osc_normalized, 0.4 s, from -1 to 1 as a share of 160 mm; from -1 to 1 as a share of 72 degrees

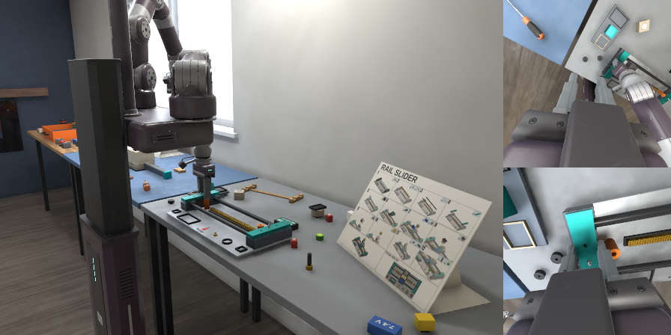R 298 170 66, 1 0 -100, 0 -100 0, 33. L 302 351 387, 0 0 -100, 35 -94 1, 32. Base. Camera -502 -1185 567, 59 77 -24, 79 -61 -1

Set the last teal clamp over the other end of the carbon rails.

[0.000, 0.001, -0.042, 0.000, 0.000, 0.000, 0.50, 0.000, 0.000, 0.000, 0.000, 0.000, 0.000, 0.32, 0.000, 0.000, 0.000]
